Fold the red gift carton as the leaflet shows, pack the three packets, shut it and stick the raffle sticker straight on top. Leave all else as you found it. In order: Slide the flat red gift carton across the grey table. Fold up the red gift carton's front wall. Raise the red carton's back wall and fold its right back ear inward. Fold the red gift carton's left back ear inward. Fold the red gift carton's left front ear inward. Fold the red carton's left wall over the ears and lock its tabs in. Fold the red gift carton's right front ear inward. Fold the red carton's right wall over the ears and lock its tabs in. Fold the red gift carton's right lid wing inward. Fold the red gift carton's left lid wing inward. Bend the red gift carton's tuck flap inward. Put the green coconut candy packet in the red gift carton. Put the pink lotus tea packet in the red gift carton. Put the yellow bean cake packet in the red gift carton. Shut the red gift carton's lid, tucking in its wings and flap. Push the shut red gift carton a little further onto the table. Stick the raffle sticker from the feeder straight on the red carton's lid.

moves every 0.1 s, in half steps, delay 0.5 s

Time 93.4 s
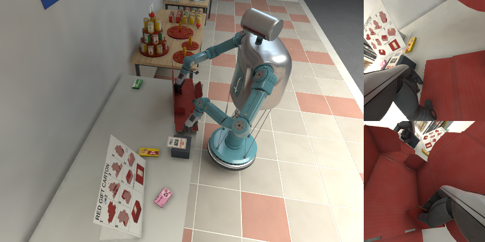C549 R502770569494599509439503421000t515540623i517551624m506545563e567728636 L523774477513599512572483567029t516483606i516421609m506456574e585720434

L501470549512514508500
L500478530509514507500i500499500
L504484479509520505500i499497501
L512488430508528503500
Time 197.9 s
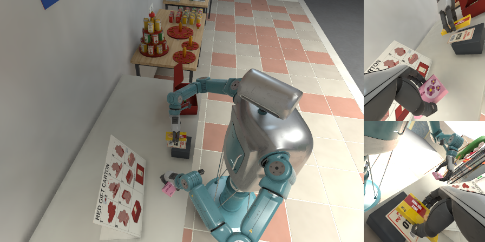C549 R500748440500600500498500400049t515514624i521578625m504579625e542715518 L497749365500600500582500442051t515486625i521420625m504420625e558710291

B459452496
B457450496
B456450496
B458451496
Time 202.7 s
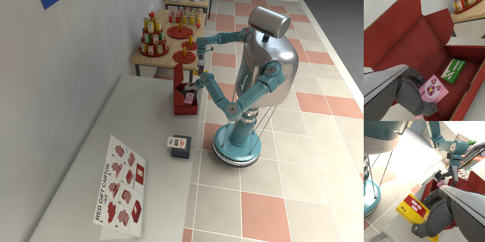C549 R543748597500600500491500400049t515514624i521578626m504578625e590715671 L518754530501600500599499486051t515486625i521420626m504420625e577718463

hold
hold
hold
L500528500
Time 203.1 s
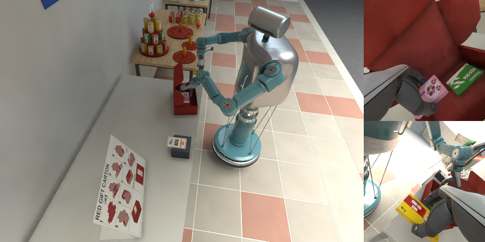C549 R543748597500600500491500400049t515514624i521578626m504578625e590715671 L512755532500600500600500504051t515486625i521420626m504420625e574719471

L502558499e513518499
L502574499e515522500
L501570497
L501566497
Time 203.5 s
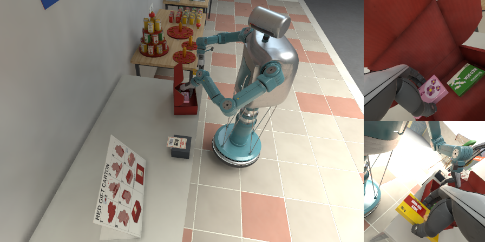C549 R543748597500600500491500400049t515514624i521578626m504578625e590715671 L512755532500600500600500504051t514486624i521420626m504420625e574719471

L500558500
L500548500
L500536500t501492500i500505500m500503500
Lt500497500i500502500m500501500
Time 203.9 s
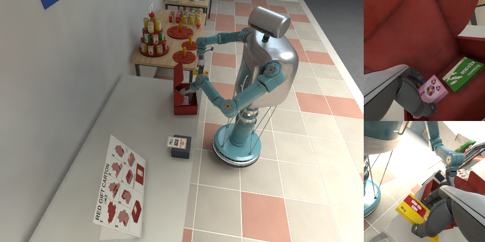C549 R543748597500600500491500400049t515514624i521578626m504578625e590715671 L512768532500600499600500504051t514486624i521420626m504420625e577723471

L500506500t500501500i500499500m500499500
Lt500501500m500499500
L500500500500498500500t500502500i500498500m500498500
Lt500502500i500497500m500497500
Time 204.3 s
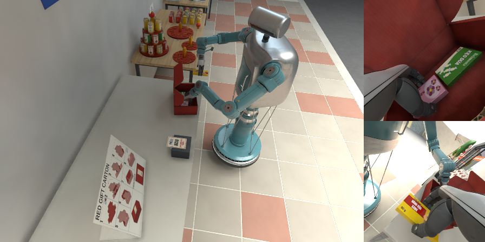C549 R543748597500600500491500400049t515514624i521578626m504578625e590715671 L512779532500600500600500504051t514486624i521420626m504419625e580727473

Lt500506500i500494500m500494500
Lm500496500
Lt501504500i500497500
hold
Lt501500500
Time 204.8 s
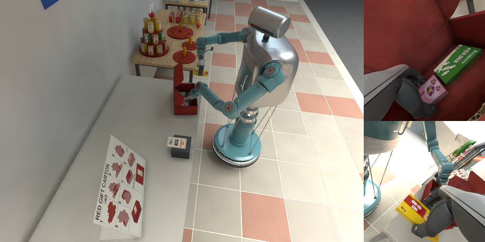C549 R543748597500600500491500400049t515514624i521578626m504578625e590715671 L512779532500600500600500504056t514488624i521418626m504418625e580727473

hold
hold
L502476499
L502450499
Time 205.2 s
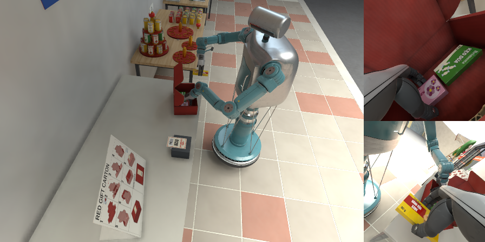C549 R543748597500600500491500400049t515514624i521578626m504578625e590715671 L512779532500600500600500505066t515493624i521413626m504413625e580727473

L499424498e481470486
L499412498
L501406497500504500500
L505408491503508501500
L514412477505514507500
L521418463508522510500m500499500
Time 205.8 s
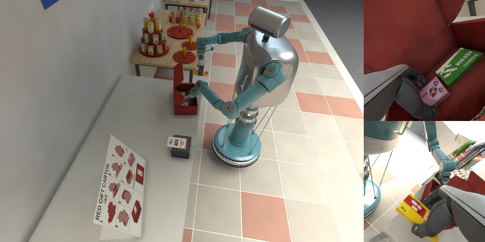C549 R543748597500600500491500400049t515514624i521578626m504578625e590715671 L513770532500600500600500505066t515493624i521413626m504413625e578724471

L528422452510530513500e533466413
L530422446512534514500e545460405
L532424446512534514500
L533424445512534514500t500501500
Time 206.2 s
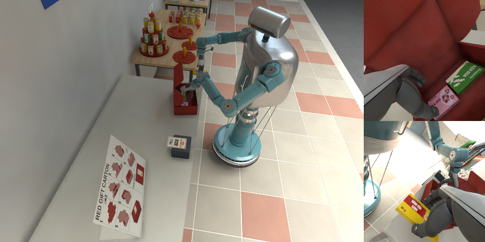C549 R543748597500600500491500400049t515514624i521578626m504578625e590715671 L514751530497600502600503499066t515493624i521413626m504413625e576718466

L533426445512534514500
L531424444512534514500
L527426445512536514500
L526430448512536514500i500499500
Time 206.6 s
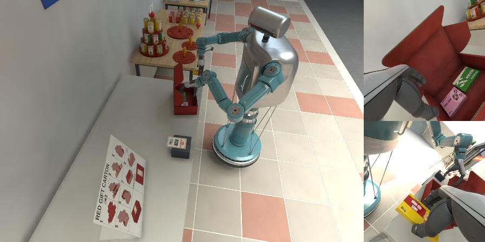C549 R543748597500600500491500400049t515514624i521578626m504578625e590715671 L519737521489599510597512480066t515493624i521413626m504413625e584710447

L516440454512534514500
L504450462512534514500
L488464472513534516500
L475478482513536516500m500499500
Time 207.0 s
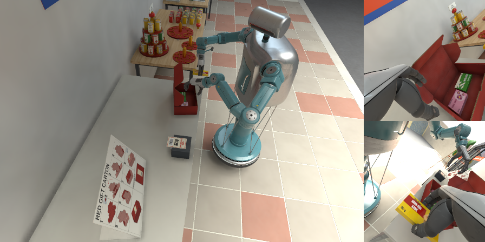C549 R543748597500600500491500400049t515514624i521578626m504578625e590715671 L525721510483596521587525458067t515494624i521413626m504413625e599701432

L460494493512536514500
L447506503511536515500
L434520512511534517500
L422532520511534517500t500501500
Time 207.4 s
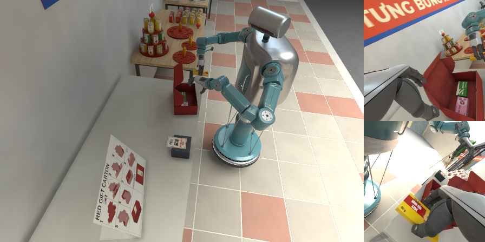C549 R543748597500600500491500400049t515514624i521578626m504578625e590715671 L527709501479592534571538441067t515494624i521412626m504413625e607695427

L414538523511534517500
L415538525511534515500
L424534521508528514500
L440528516507522512500
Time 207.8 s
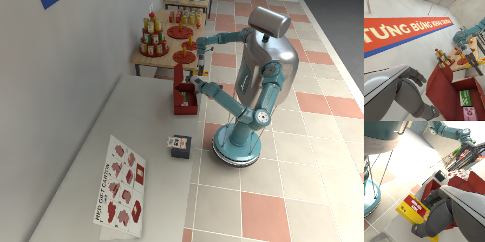C549 R543748597500600500491500400049t515514624i521578626m504578625e590715671 L518708501480586548550551430067t515494624i521412626m504412625e597704434

L464518508503512507500
hold
hold
hold
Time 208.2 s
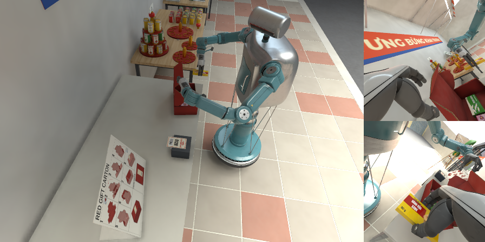C549 R543748597500600500491500400049t515514624i521578626m504578625e590715671 L500715507485578561523563425068t515495624i521412626m504412625e578708453

L500502500
R500500500500502500500
R499502503500506500500
R499504507500516500500
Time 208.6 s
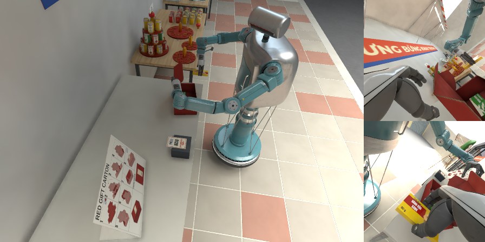C549 R543748597500600500491500400049t515514624i521578626m504578625e590715671 L495717508486576563516565425068t515495624i521412626m504412625e572705460

R496506512500528500500
R495506515500538500500
R493506514500546500500
R489504515500552500500e524488520
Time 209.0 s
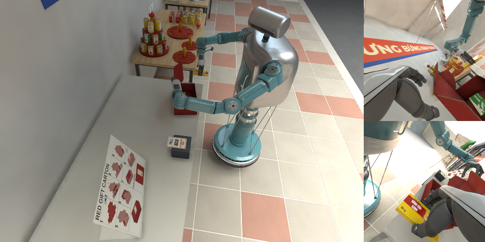C549 R543748597500600500490500401049t515514624i521578626m504578625e590715671 L495718508486577563517564425068t515495624i521412626m504412625e573706460

R487502516500554500500e518484518
R485500515500556500500e512486512
R482496514500558500500e505490507
R479492513500558500500e496492502
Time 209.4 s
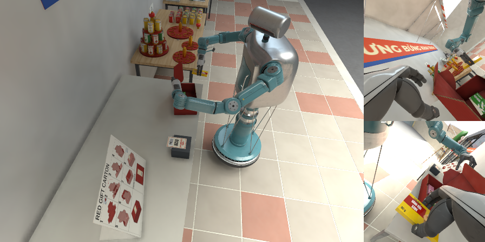C549 R542750599500600500468500405049t515514624i521578626m504578625e595715675 L495718508486577563517564425068t515495624i521412626m504412625e573706460

R477490512500558500500e488494496
R474488511500558500500e479498491
R474484511500558500500e473500487
R475480508500556500500e470502484
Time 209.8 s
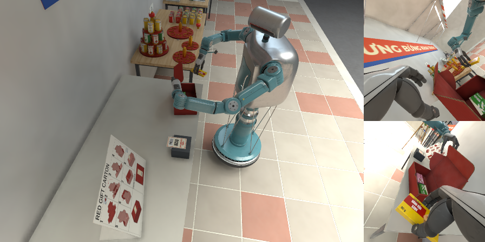C549 R539750603501600500430501428049t515514624i521578626m504578625e598712677 L495718508486577563517564425068t515495624i521412626m504412625e573705460

R477480507500550500500e466498482
R479480507500540500500e468496481
R483484505501530502500e474496485
R490490502501518502500
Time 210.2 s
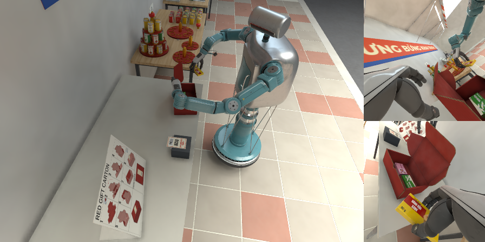C549 R533748605501600500407501463049t515514624i521578626m504578625e594711676 L495718508486577563517564425068t515495624i521412626m504412625e573706460

hold
hold
R490510456
R480520411
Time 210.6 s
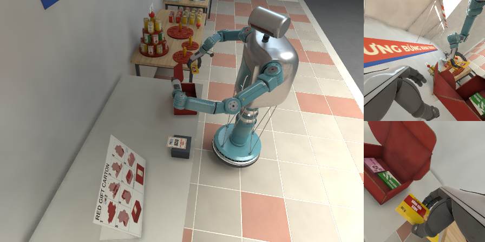C549 R529744607500600500400500492049t515514624i521578626m504578625e588711672 L495718508486577563517564425068t515495624i521412626m504412625e573706460

R475524387
R475524389500500500500
R474522392e448522400
R472522390e454514400
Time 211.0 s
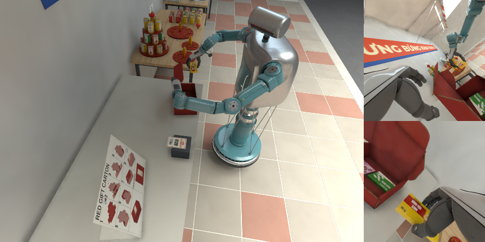C549 R528744604500600500400500495049t515514624i521578626m504578625e585712669 L496717508486577563517564425068t515495624i521412626m504412625e573706460

R469520389e462510399
R468520392e469506398
R466518393e475500398
R466520397e480494400
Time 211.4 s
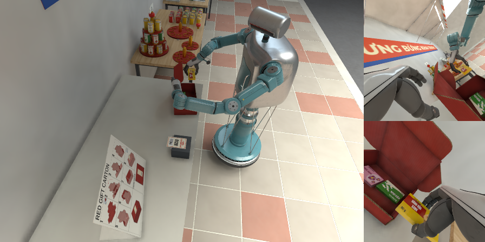C549 R523749581500600500400500495049t515514624i521578626m504578625e573720649 L495718508486577563517564425068t515495624i521412626m504412625e573706460

R473514418
R482508447
R490504476
R497502493
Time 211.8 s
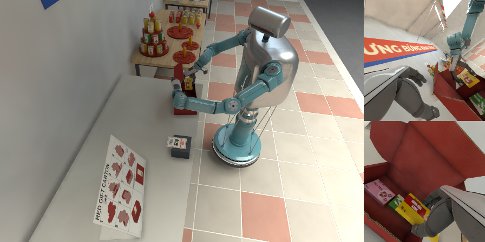C549 R517753561500600501400500495049t515514624i521578626m504578625e565721627 L495718508486577563517564425068t515495624i521412626m504412625e573706460

hold
hold
R500528500
R500558500
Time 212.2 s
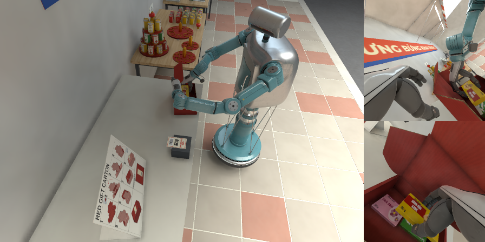C549 R512756546500600501400500495049t515514624i521578626m504578625e564720614 L495718508486577563517564425068t515495624i521412626m504412625e573706460

R499572498
R499566498i500493499m500497500
R500556500
R502544499t500508499i500495499
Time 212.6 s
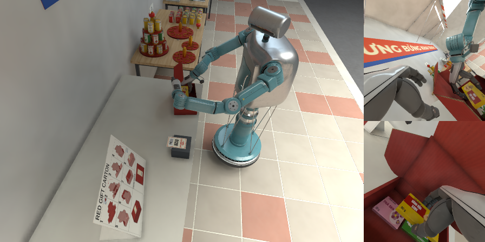C549 R512760546500600500400500495049t515514624i521578626m504578625e564721614 L495718508486577563517564425068t515495624i521412626m504412625e573705460

R502528499t500503500i500498500m500499500
R500514500t500499500i500501500m500500499
R500506500t500499500m500501499
Rt500499500i500502500m500502500
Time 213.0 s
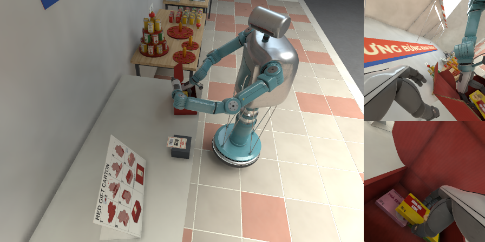C549 R511773546500600500400500495049t515514624i521578626m504579626e568726614 L495718508486577563517564425068t515495624i521412626m504412625e573706460

Rt500498500i500503500m500503500
Rt500495500i500508500m500506500
Rt501495500i500509500m500507500
Rt500497500i500508500m500507501
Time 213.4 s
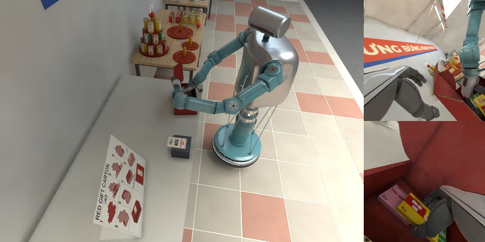C549 R512775546500600500400500495053t515511624i521579626m504579625e569727613 L495718508486577563517564425068t515495624i521412626m504412625e573705460

Ri500503500
Ri500499500m500504501
Rt500501500i500498500m500504500
Ri500498500
hold
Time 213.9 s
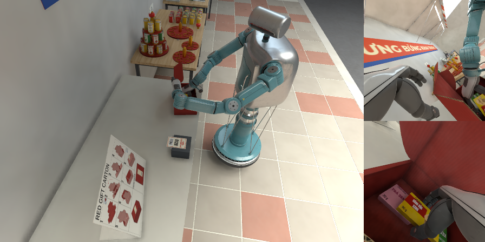C549 R512776546500600500400500495064t515507625i521587626m504585625e569727613 L495718508486577563517564425068t515495624i521412626m504412625e573706460

hold
R500478500e489488505
R498450501
R497424499m500498500
R500412500500498500500
R507408506498494501500m500497500
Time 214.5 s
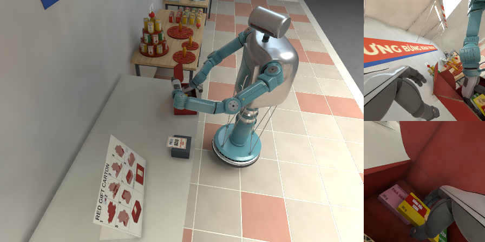C549 R512775546500600500400500495065t515507624i521587626m504588625e569727613 L495718508486577563517564425068t515495624i521412626m504412625e573706460

R512410512495488504500m500499500e483472533
R520418522492478508500
R528422530489472511500t500499500
R532426534488468514500
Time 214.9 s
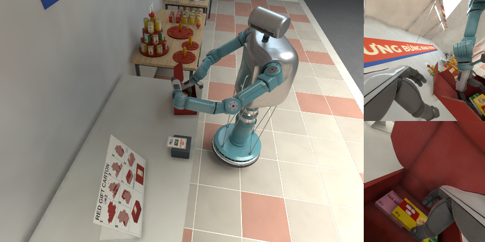C549 R512759546499600500400499494065t515507625i521587626m504588625e565723614 L495718508486577563517564425068t515495624i521412626m504412625e573706460

R532426534486466514500
R529426533486464514500
R525426535486464512500i500501500
R518424534486466512500e513470573
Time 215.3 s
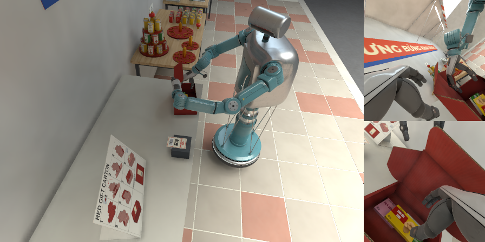C549 R516742550493600493403492478064t515507625i521587626m504587625e563718625 L495718508486577563517564425068t515495624i521412626m504412625e573705460

R514424533486466512500
R507422532488466514500
R500426530488466514500t500499500m500501500
R489436531486466514500
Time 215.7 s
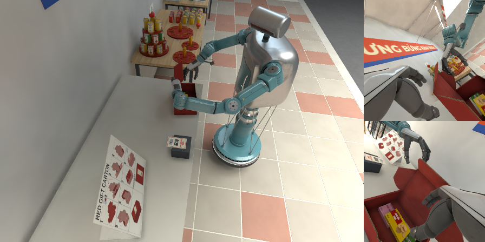C549 R521728556487597482411480458065t515507625i521587626m504587625e566716641 L495718508486577563517564425068t515495624i521412626m504412625e573706460

R479450533486464512500
R467472535486464512500
R456490536486466514500
R444514538486466514500
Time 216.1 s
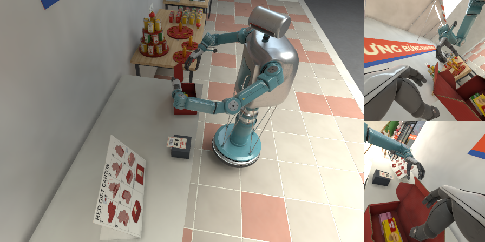C549 R523712562483594470426468441065t515507625i521587626m504587625e569709653 L495718508486577563517564425068t515495624i521412626m504412625e573705460

R434528540486466514500
R430538540486466514500
R429540538486466514500t500499500i500501500m500501500
R431540537487466516500
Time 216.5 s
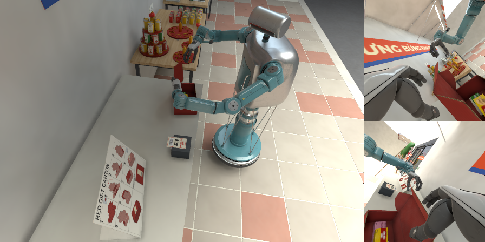C549 R517705569483588456447455428066t515506625i521587626m504588625e573706661 L495718508486577563517564425068t515495624i521412626m504412625e573705460

R435538536489468515500
R449528528492474512500
R468518516494484507500
R486510508
